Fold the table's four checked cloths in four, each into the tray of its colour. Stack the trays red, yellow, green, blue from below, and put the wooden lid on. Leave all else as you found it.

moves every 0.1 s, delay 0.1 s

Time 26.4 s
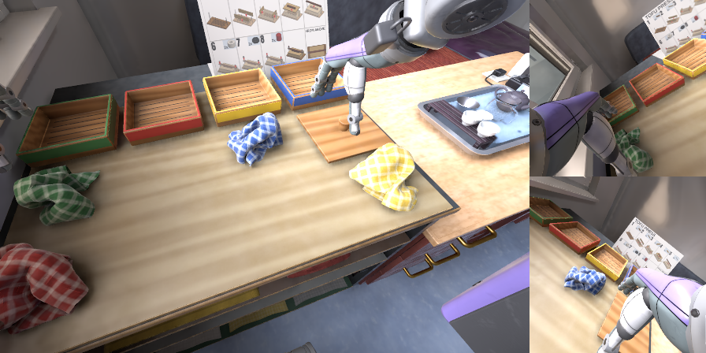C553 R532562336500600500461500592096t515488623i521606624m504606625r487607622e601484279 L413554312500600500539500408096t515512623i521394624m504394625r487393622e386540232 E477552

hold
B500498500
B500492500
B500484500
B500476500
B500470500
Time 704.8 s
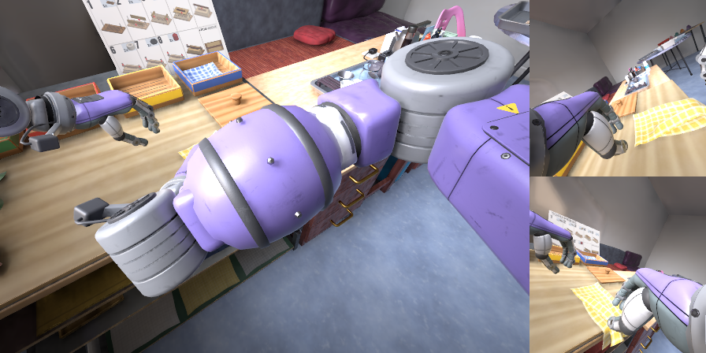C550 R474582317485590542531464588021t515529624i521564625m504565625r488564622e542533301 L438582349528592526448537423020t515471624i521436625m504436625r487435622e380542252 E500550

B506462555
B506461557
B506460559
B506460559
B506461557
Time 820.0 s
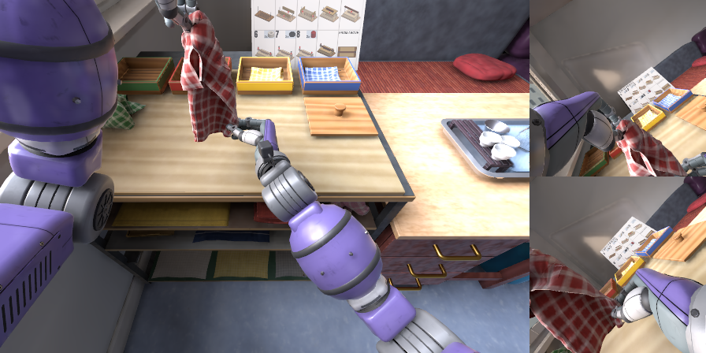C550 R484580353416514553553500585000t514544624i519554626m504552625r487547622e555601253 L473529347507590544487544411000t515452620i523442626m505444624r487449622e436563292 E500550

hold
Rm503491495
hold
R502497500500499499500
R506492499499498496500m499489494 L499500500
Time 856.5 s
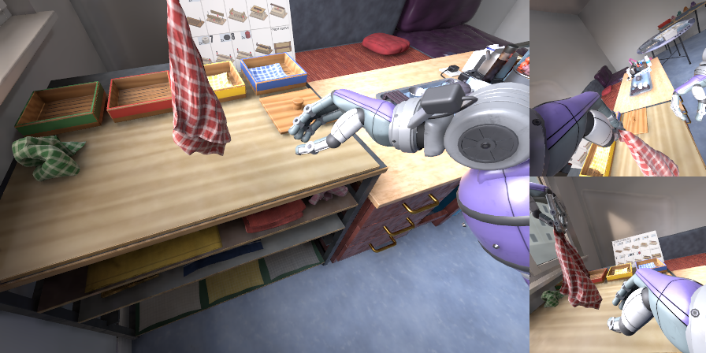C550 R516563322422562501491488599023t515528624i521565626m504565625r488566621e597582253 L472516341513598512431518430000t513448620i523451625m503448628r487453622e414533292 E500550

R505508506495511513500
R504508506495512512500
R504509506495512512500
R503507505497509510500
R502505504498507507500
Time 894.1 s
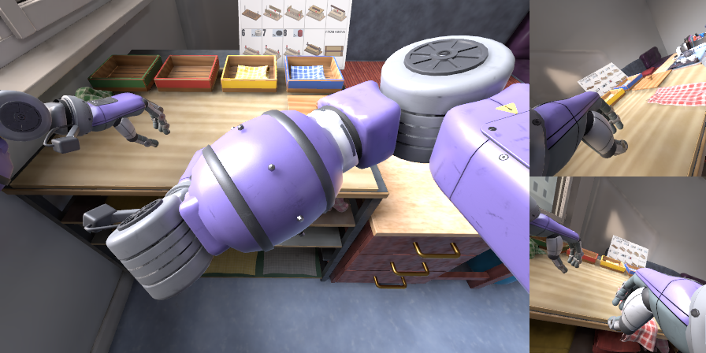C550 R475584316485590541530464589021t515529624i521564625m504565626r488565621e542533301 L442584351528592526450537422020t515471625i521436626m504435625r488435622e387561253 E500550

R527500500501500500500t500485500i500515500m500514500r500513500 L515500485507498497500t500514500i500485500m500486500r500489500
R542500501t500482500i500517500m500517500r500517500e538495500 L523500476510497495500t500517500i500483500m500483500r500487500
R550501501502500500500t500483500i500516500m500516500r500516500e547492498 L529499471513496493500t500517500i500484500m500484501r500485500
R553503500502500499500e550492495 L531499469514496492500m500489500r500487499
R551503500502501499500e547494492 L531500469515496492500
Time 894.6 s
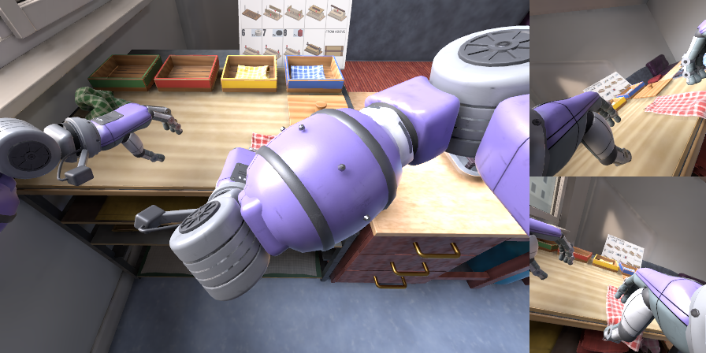C550 R487584316485589542530463588054t515513625i521581625m504581626r488581621e557531300 L449584344532587537455548425053t515487625i521419626m504419625r488421622e386567243 E500550

R544503500e542496490 L528501472515496492500
R536504499502500499500e534496490 L526502475514496493500
R526504498503500499500e522497493 L523502479514496493500
R518505498505499499500 L521503481513496494500
R510506497509497499500 L520504483510497495500
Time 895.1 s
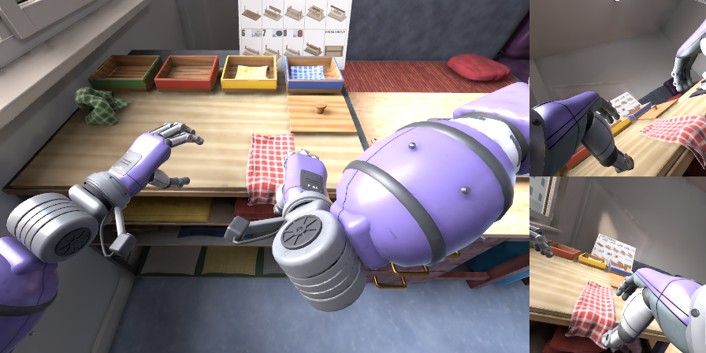C550 R511586316485587546529459586070t515504625i521589625m504589626r488589621e576528296 L465583329540567563470574440070t515496625i521411626m504411625r488411621e399587224 E500550

R507506496513496498500e500515500 L520504484508498496500
R505507495515495498500 L519505485507498496500
R504509495516494499500e501525498 L519507485507498496500
R503510496516494499500e517541488 L518509486507498496500
R505511496516494498500e521544483 L518511486507498496500
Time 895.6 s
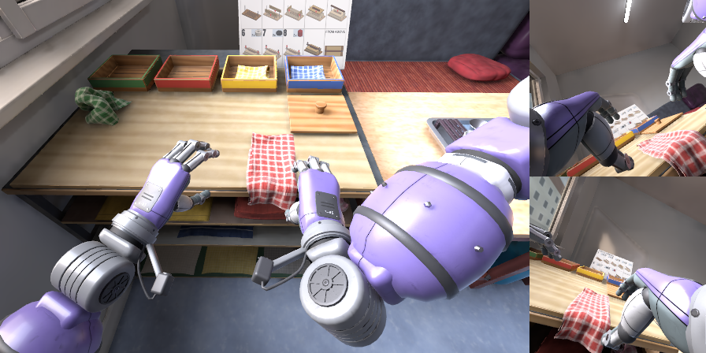C550 R515589315483576563522440577070t515504625i521589625m504589626r488589621e577535295 L475584321542553574479585451070t515496625i521411626m504411625r488411621e415597210 E500550

R506511496516495498500e515533486 L518512487507498496500
R504512496516494499500e508525489 L517514488507498496500
R503513496516494499500e507523489 L515515489507498497500
R504514495516494499500e507523488 L515516490508498497500
R503515495516494498500e506523487 L514518491508498496500
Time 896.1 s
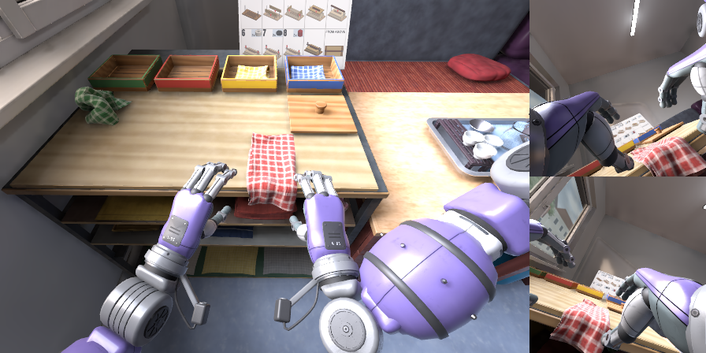C550 R517594313478556580512420559070t515504625i521589625m504589626r488589621e584553288 L484590314542540582487592462070t515496625i521411626m504411625r488411621e427599200 E500550

R502515496515494498500e505522487 L513519492507498496500
R502516496515494499500e504522486 L512520493507498496500
R503517496516494499500e503522485 L511520494507498496500
R502517496516494499500e502522485 L510521495507498496500
R501516496514494499500e500520487 L509521497506499497500
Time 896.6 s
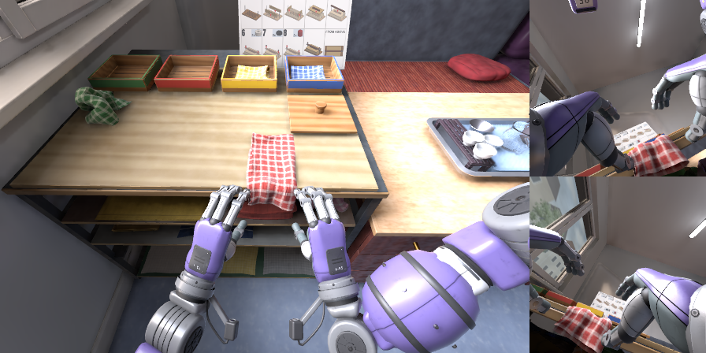C550 R518602311470532590504406535070t515504625i521589625m504589626r488589621e586565281 L490600310540525588495597475070t515496625i521411626m504411625r488411621e435601198 E500550

R501514497511495499500e499516489 L506518498505499498500e505504509
R501510498508497499500e499511492 L503512500504499498500e501503509
R500505499 L501506500
hold
R500500500500500500500
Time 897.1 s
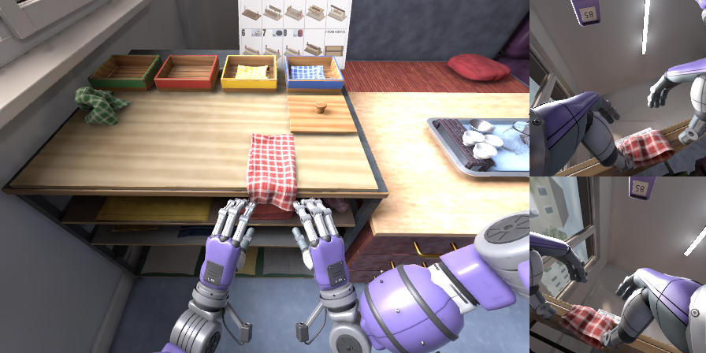C550 R519607310465516592500402517070t515504625i521589625m504589626r488589621e586572276 L493607310539516591500599483070t515496625i521411626m504411625r488411621e438603202 E500550

R500500500
Re503501496
Re511507486
Re518512476
Re520514470
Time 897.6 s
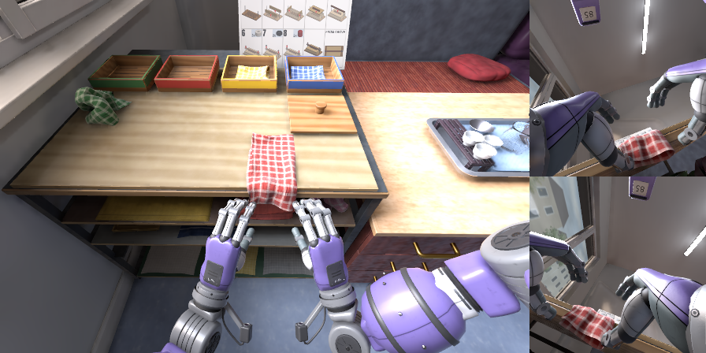C550 R518607310465516592501402517070t515504625i521589625m504589626r488589621e587573274 L493607309540516590500598483070t515496625i521411626m504411625r488411621e438602202 E500550

Re517513468
Re514513469
Re512513469
Re509514469
Re506513469
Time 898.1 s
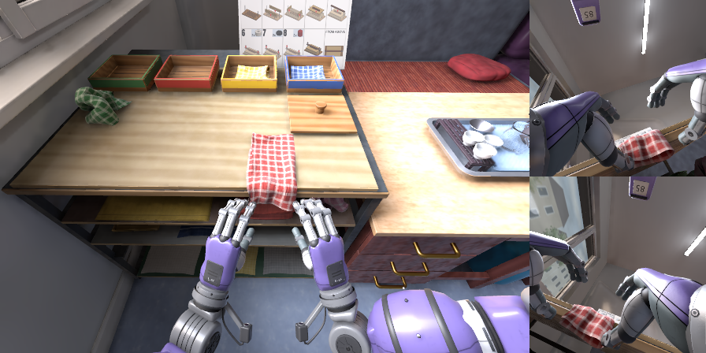C550 R518607310465516592500402518070t515504625i521589625m504589626r488589621e595580258 L493607310540516590500598483070t515496625i521411626m504411625r488411621e438603202 E500550

Re504512469
Re502512470
Re500512470
Re498512469
Re495512469
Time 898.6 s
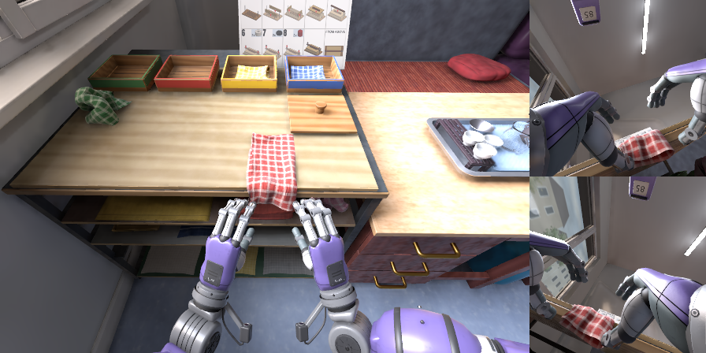C550 R518607310465516592500402518070t515504625i521589625m504589626r488589621e597587242 L493607310540516590500598483070t515496625i521411626m504411625r488411621e438603202 E500550

Re493512469
Re491512469
R500499500e489511470
Re489510474
R500500500
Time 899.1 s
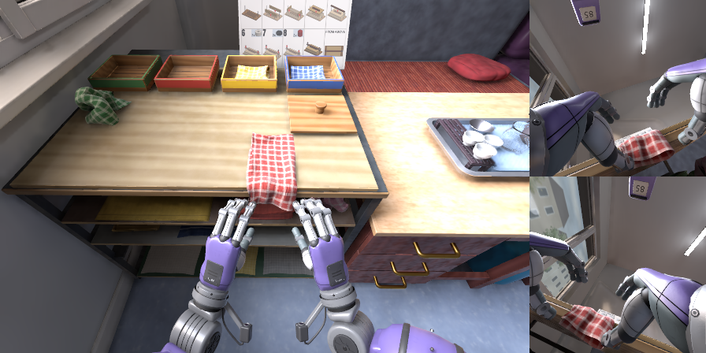C550 R518607310465516592500402517070t515504625i521589625m504589626r488589621e593593226 L493607310540516590500598483070t515496625i521411626m504411625r488411621e438603202 E500550

hold
R500500500
hold
hold
R499503501503500500500t500495500i500506500m500506500r500506500 L501502501503500500500t500506500i500493500m500493500r500493500
R498506502507500500500t500492500i500508500m500509500r500508500 L502505503507500500500t500508500i500492500m500492500r500492500
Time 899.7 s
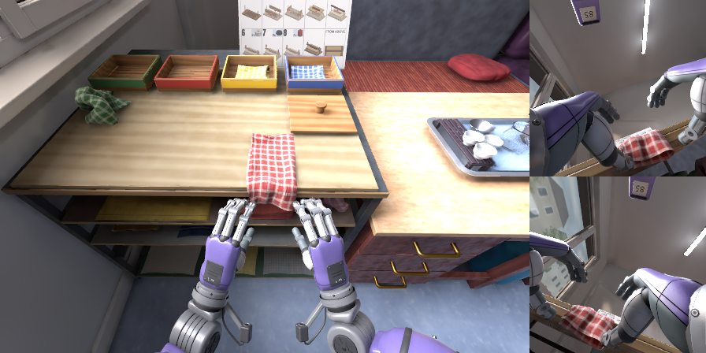C550 R518607309465516592500402517070t515504625i521589625m504589626r488589621e592594223 L493607309540516590500598483070t515496625i521411626m504411625r488411621e438603202 E500550

R497508504512500500500t500493500 L503507505512500500500
R496510505515500500500 L504508506515500500500r500497500
R495511507517500500500 L504509508517500500500
R496511508517500500500 L504509509517500500500
R496509508516500500500 L503507509516500500500
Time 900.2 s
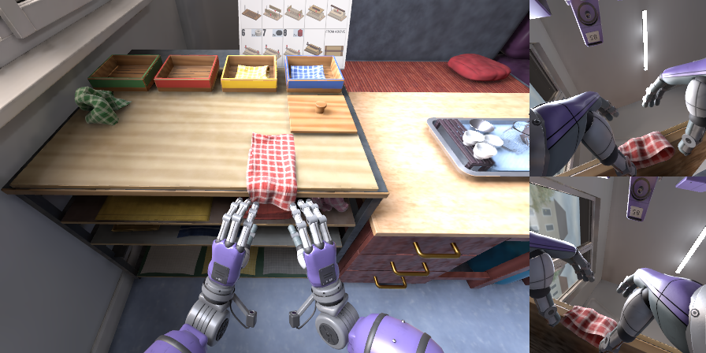C550 R517611312465493593500400493087t515496625i521597625m504598626r488597621e584598230 L495610312539493592500600507086t515504625i521403626m504403625r488402621e441606212 E500550

R497506508515500500500e477504527 L502505509515500500500
R497503510510500499500e484500525 L502502511510500500500
R497501513504500499500e491498519 L502501513504500500500
R497500515501500500500e493498517 L501500515501500500500
R497500516 L501501516
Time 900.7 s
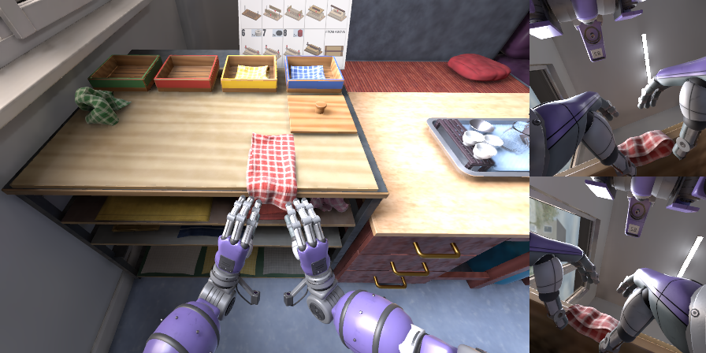C550 R515613317464476590500403475087t515496625i521597625m504598626r488597621e573600242 L496611318539477589500597525086t515504625i521403626m504403625r488402621e447607228 E500550

R498500517501500500500 L501500517501500500500
R498501516 L501500516
R498500515 L500500515
R498500513t500502500i500496500m500498500r500496500 L500500513501500500500t500498500i500501500m500503500r500504500
R499500509501500500500t500504500i500494500m500496500r500494500 L500500508t500496500i500503500m500505500r500506500
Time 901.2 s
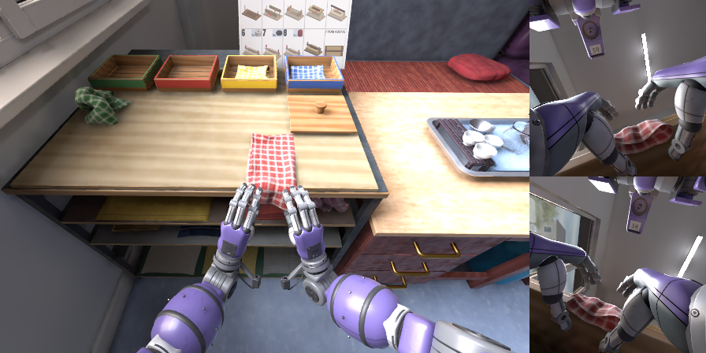C550 R514613325464475590500404473087t515496625i521597625m504598626r488597621e569600249 L496611326539475589500596527086t515504625i521403626m504403625r488402621e450606237 E500550

R499500505t500504500i500494500m500496500 L500500505m500505500
R500498502t500504500i500496500m500496500r500496500 L500499502t500496500i500503500m500505500r500505500
R500495501t500504500m500495500 L500497501t500496500i500503500
R500492501t500501500m500500499 L500495500
R500491500t500507501i500495501m500498500 L500494500t500497500i500503500m500501500
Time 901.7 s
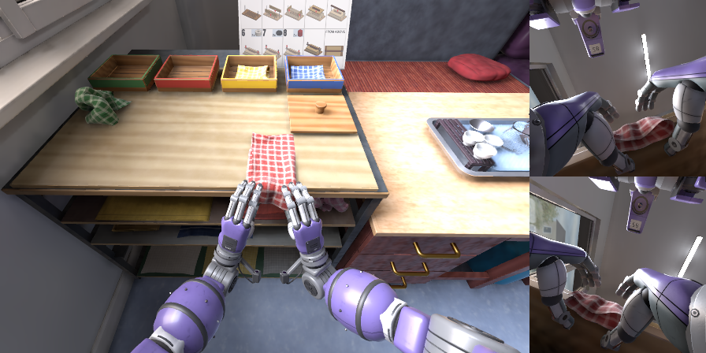C550 R514612327464474590500404472075t515502625i521590625m504592626r488591621e567599251 L496611328539474588501596528075t515498625i521407626m504409625r488410621e451605240 E500550

R500492500t500501500i500499500m500498500 L500495500i499500500m500501500
R500494500t500504500i500496500m500498500r500496500 L500496500t500490500i500505500m500504500
Rt500511500i500493500m500496500r500494500 Lt500501500i500498500m500501500
Rt500499500i500502500m500499500r499500500 L500499500t500493500i500504500m500503500r500505500
Rr500503500 Lt500504499i500499499m500498500r500500501
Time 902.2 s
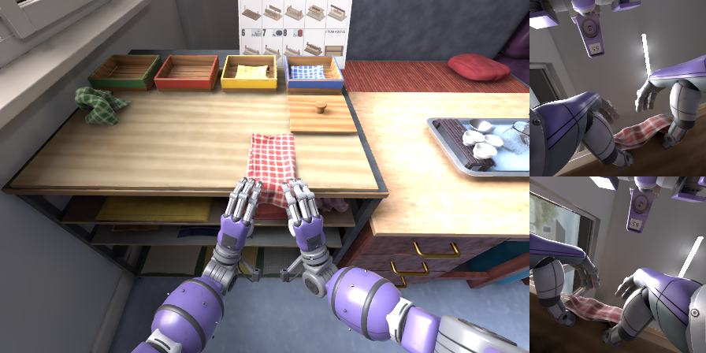C550 R514608328464474590500404472062t515509625i521583626m504589625r488586621e570599250 L496608328539475588500596527066t515493625i521410626m504412625r488410621e450606238 E500550

Rt500494499m500501500 Lr500499500
Lt500505500i500499500r500497500
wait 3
Rt500501500
Rt500505500i500497500m500497500r500496500 Lt500498500i500502500m500503500r500504500
R501500498t500506500m500498500r500494500 L500500499t500496500i500503500m500504500
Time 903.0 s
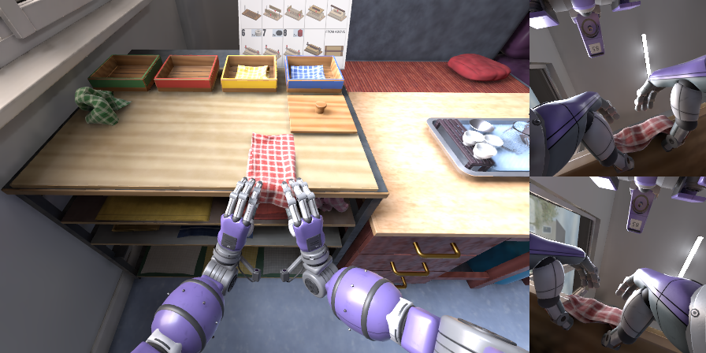C550 R514608328464474590500404472070t515504624i521589625m504589625r488590621e570599250 L496608328539475588500596527070t515496625i521411626m504411625r488410621e450606238 E500550

R501500496499500500500t501516500i500491500m500495500r500494500 L500500497499500500500i500503500
R501500494498501500500t500504500i500498500m500499500r500497500 L499500494498500500500t500496500i500501500m500501500r500504500
R501500493498501500500t500512500i500493500m500495500r500495500 L499500493498500500500t501487500i500507500m500504500r500505500
R501499492497500500500t501526496i500487499m500491499r500495500 L500500492497500500500t500496500i500504500m500505500r500505500
R501499492495500500500t502529494i499485498m500490498 L501499492495500500500t500495500i500506500m500508500r500505500
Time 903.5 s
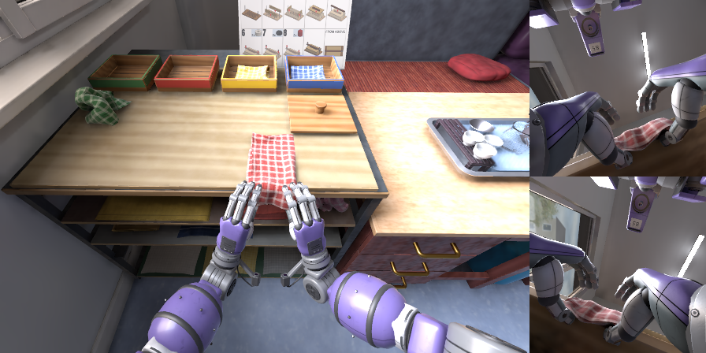C550 R514609325465477591499403475055t515513625i521581625m504584625r488582621e572599248 L496608326539477589500597525057t515488625i521417626m504416625r488417621e449606235 E500550

R501496493493500500500t501525494i499487498m500490498r500494500 L501496493493500500500t500504500i500504500m500505500r500505500
R501493494491500500500t502523494i500489498m500491499r500491500 L500495494491500500500i500505500m500505500r500505500
R501493496490500500500t498484504i501506502m500499502r500496500 L500493496490500500500i500505500m500504500r500504500
R501491498490500500500t498484505i501504502m500501502 L500492498490500500500t500492499i500503499m500501499r500504500
R500491499490500500500t498486504r500496500 L500491499490500500500t501476496i500510498m500504499
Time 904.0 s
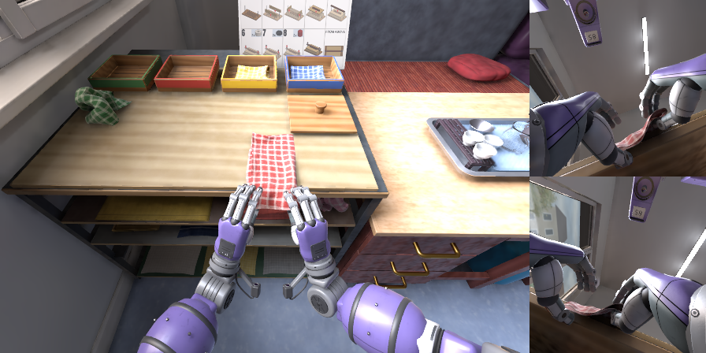C550 R514607322465491593500401490021t516534622i521568625m504572625r488573621e580597242 L496607323539491591500599510051t515490625i521424626m504424625r488424622e445607225 E500550

R500491499491500500500t500496501i500499500m500497500r500496500 L500491499491500500500t500497500i500505500m500505500r500505500
R500493500493500500500m500496500 L500492500493500500500t500498501m500504501
R500494501495500500500 L500495501495500500500t499501501i500501501m500504501
L500498500497500500500t501487498i500506499m500502500r500504500
Lt502471492i500515496m500507498r500505500
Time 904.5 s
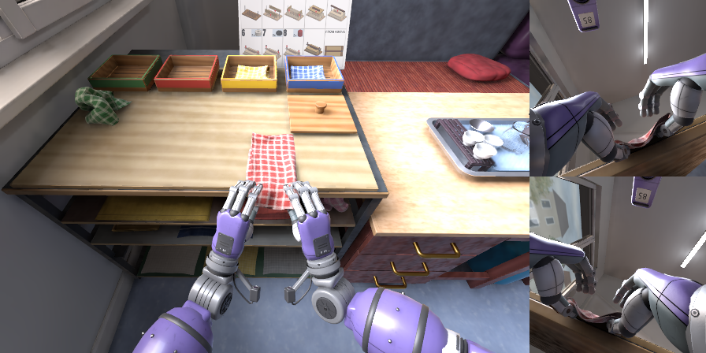C550 R514603322465503594500400503030t515525624i521570625m504569625r488570621e586595238 L496603323540503592500600497034t515479625i521430625m504429625r488430622e443606217 E500550

Lt500499500i500501500m500501500r500501500
Lt499508502i500495501r500498500
hold
hold
hold
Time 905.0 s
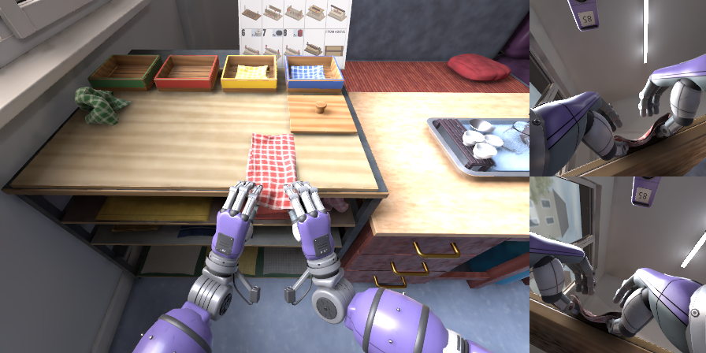C550 R514603322465503594500400503030t515524624i521570625m504569625r488570621e586595238 L496603323540503592500600496028t515475624i521431625m504431625r488430622e443606217 E500550

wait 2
Rt500503500i500496500m500495500r500496500 Lt500494500i500504500m500505500r500504500
Rt500504500i500495500 Lr500505500
Rm500495500r500496500 Lt500494500i500504500m500505500r500505500
Rt500504500i500495500m500495500r500496500 Lt500495500i500504500m500505500r500505500
Rt500504500i500495500m500495500r500496500 Lt500496500i500504500m500505500r500505500
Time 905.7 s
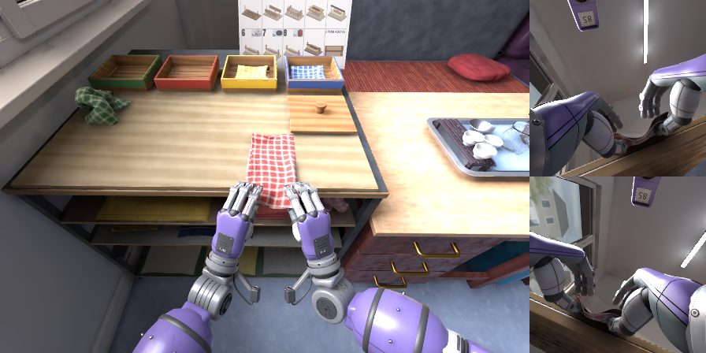C550 R514603322465503594500400503023t515527624i521566625m504565625r488566621e586595238 L496603323540503592500600496021t515471624i521434625m504435625r488434622e443606217 E500550

Ri500495500m500495500r500496500 Lt500496500i500504500m500505500r500505500
Rt500504500i500495500m500495500r500496500 Lt500495500i500505500m500505500r500505500
Rt500504500i500495500m500495500r500496500 Li500505500m500505500r500505500
Ri500495500m500495500r500496500 Lt500495500i500505500m500505500r500505500
Rt500504500i500495500m500495500r500496500 Lt500495500i500505500m500506500r500505500
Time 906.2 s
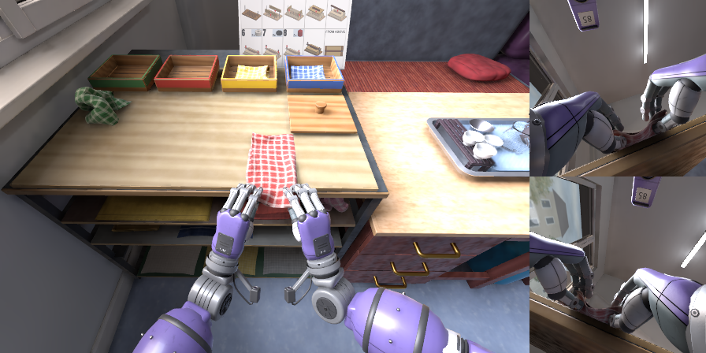C550 R514603322465503594500400503011t515532624i521559625m504558625r488561621e586595238 L496603323540503592500600496008t515465625i521440625m504442626r488441622e443606217 E500550

Rt500504500i500494500m500495500r500496500 Lt500495500i500505500m500506500r500505500
Rt499504500i500494500m500494500r500496500 Lt500495500i500505500m500506500r500505500
Rt499504500i500494499m500494500r500495500 Lt500494500i500506500m500506500r500505500
Rt500505500i500494498r500495500 Lt500493499i500507499m500505499r500505500
Rt500507499r500495500 Lt500496498m500503498
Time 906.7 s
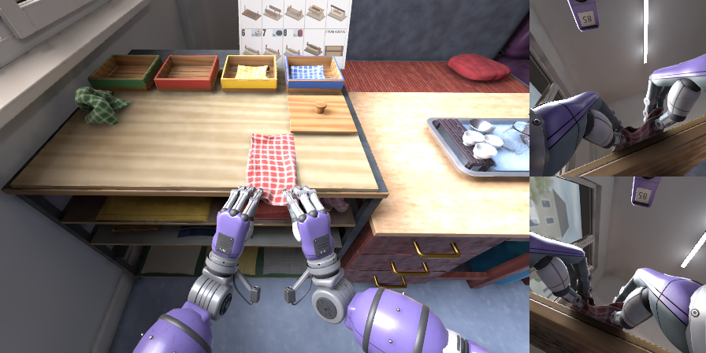C550 R514603322465503594500400503000t515536625i521551626m504550626r488554622e586595238 L496603323540503592500600496000t515461626i521446626m504450627r488449622e443606217 E500550

Rt501508498i499495498m500496498r500495500 Lt501482493i499511496m501507496
Rt503524490i498486494m501491495 Lt503465484i498519491m501511494
Rt505538480i497478489m502487492 Lt506452473i497526486m502514492
Rt507544474i495474486m502485491
Rt507542475i493477487
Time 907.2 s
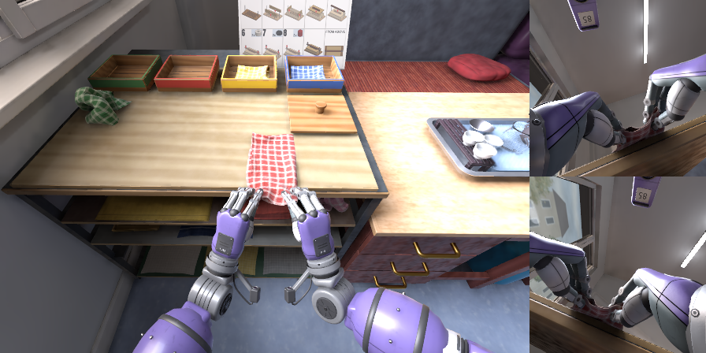C550 R514603322465503594500400503000t514539624i525548625m503549627r488547622e586595238 L496603323540503592500600496000t516460625i521447627m503454625r488453622e443606217 E500550

Ri495475486
hold
hold
R500495501496500501500 L500494501497500500500
R500488502492500501500 L500487502493500500500
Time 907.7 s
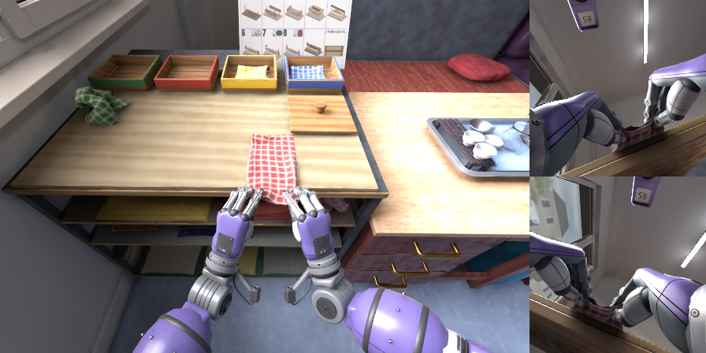C550 R514603322465503594500400503000t513540624i522549625m504549626r488547622e586595238 L496603323540504592500600496000t516459625i522446627m503455625r488453622e443606217 E500550

R500480503488499501500 L499479503488501500500
R499474505485499500500 L499474505485501500500
R499472507483498500500 L499471506484501500500
R499472508483498501500 L500472507484501500500
R500472509485499501500 L500472509485501500500
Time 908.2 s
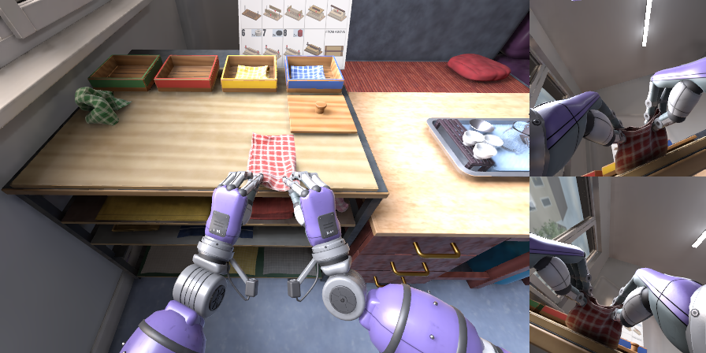C550 R514592325463526589501404528000t514540624i522549625m504549627r488547622e592592234 L496592325541525588500596473000t516459625i522446627m503455625r488453622e443606211 E500550

R500473511486499500500 L500474511486501500500
R500473514486499500500 L499473513486501501500
R500473516486499500500 L500474515486501501500
R501475516486499500500 L501475517486501501500
R501475517486499500500 L501475518486501501500e520500537
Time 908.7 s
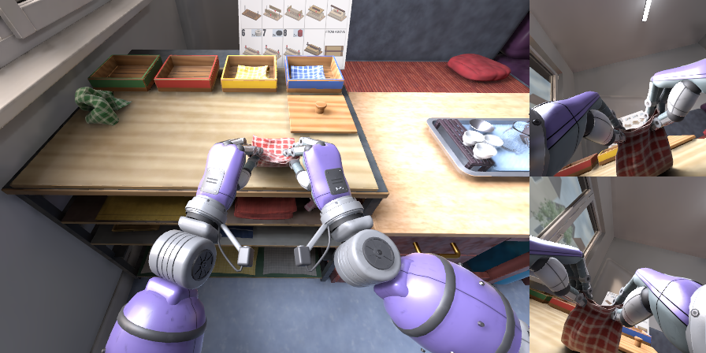C550 R514579331461547579501414551000t514541624i522550625m504549627r488547622e595589239 L496579332542547578498586450000t516458625i522446627m503454625r488453622e453607216 E500550

R500476518486499500500 L500475518486501501500e510498544
R500475519485499500500 L499474518485501500500e503496551
R500475518486498500500 L500475518486501500500e498493554
R501476517487498499500 L500476517487501501500e493489555
R501476517488498499500 L500476517488502501500e489484555
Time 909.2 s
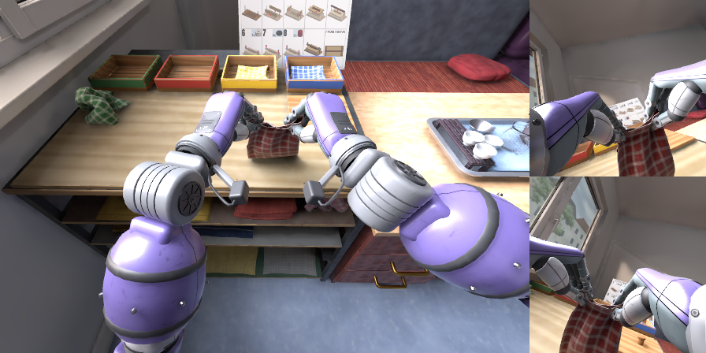C550 R514567340460565565499429570000t514541624i522550626m504550627r488547622e599576258 L497567340543564563496571430000t516457625i522446627m503454625r488453622e458605239 E500550

R500476516489498500500 L500475517489502501500e486480554
R500476517489498500500 L500475517490502501500e484476552
R500475517489498500500i495473485 L500475517490502501500e484472550
R501475518489498499500 L500475517489502501500e484468547
R501475517489498499500 L500476517489502501500e485465544
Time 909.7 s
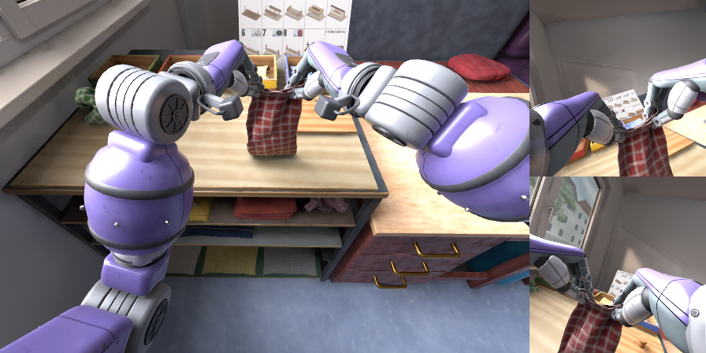C550 R514555348458576549496444583000t514541624i522550626m504550627r488547622e599562272 L497554349544576548492556418000t516457625i522446627m503454625r488453622e452594266 E500550

R500475517489498500500 L500475517489502501500e486462540
R500476517489498500500 L500475517490502501500e487461536
R501475517491498499500 L500475517491502501500e487461531
R500475516493498498500 L500475516492502502500e488461527
R500475515494498498500 L500475515493502502500e490461523
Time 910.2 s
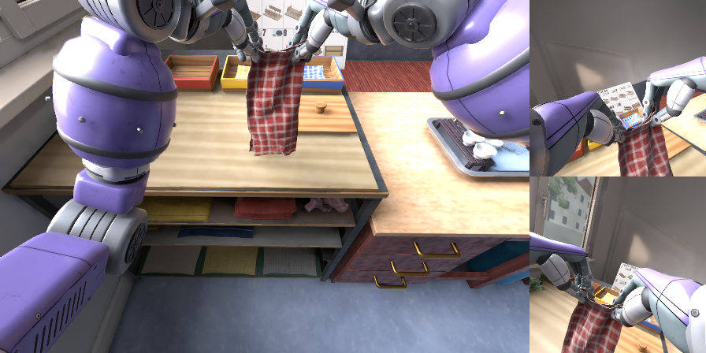C550 R515542357458585533492460591000t514542624i522551626m504550627r488547622e594549282 L497542357543584531488540409000t516457625i522446627m503454625r488453622e445575287 E500550

R500476515494498499500 L500476515494502502500e491462519
R500480513495499499500 L500480513495501501500e493468514
R500485509496499499500 L499484509497501501500e495476510
R500492504 L500492504e497488505
L500497502500500500500
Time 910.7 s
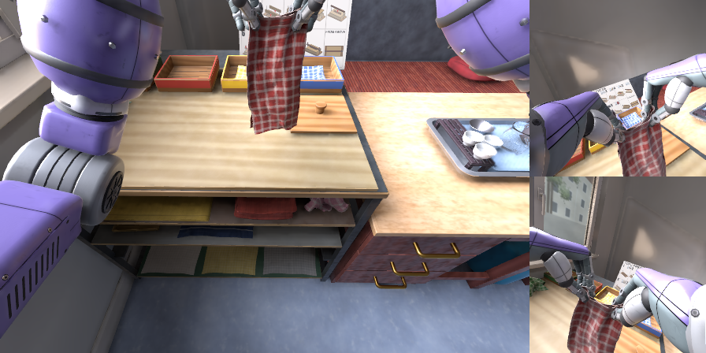C550 R515532362459588524488469594000t514542624i522551626m504550627r488547622e588539289 L497532363541588523485531406000t516457625i522446627m503454625r488453622e441557296 E500550

R501500501500501500500
hold
R500500500
hold
hold
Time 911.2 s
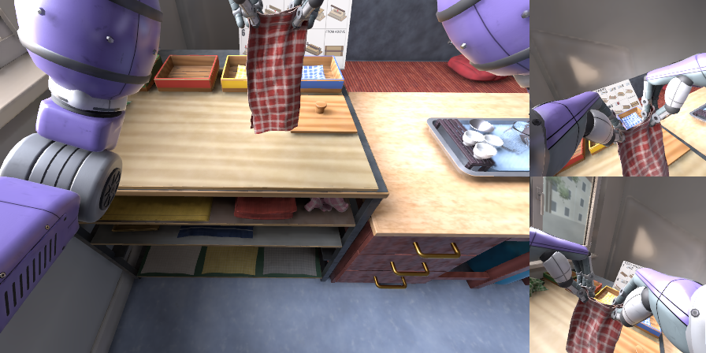C550 R515532363459588524489469595000t514542624i522551626m504550627r488547622e588538289 L497531363542588523485531406000t516457625i522446627m503454625r488453622e440556296 E500550

hold
hold
hold
hold
hold
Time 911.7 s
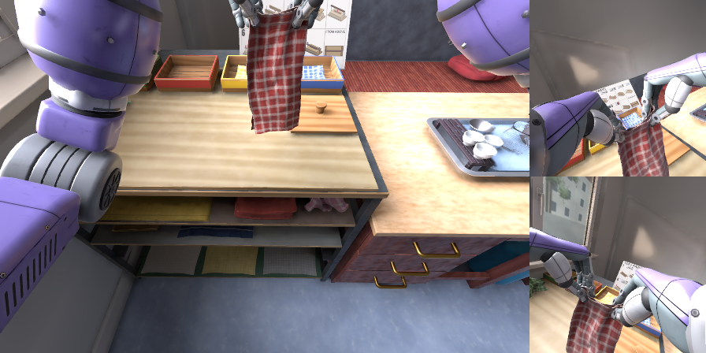C550 R515532363459588524489469595000t514542624i522551626m504550627r488547622e588538289 L497531363542588523485531406000t516457625i522446627m503454625r488453622e440556296 E500550

hold
hold
hold
hold
hold
B502501500
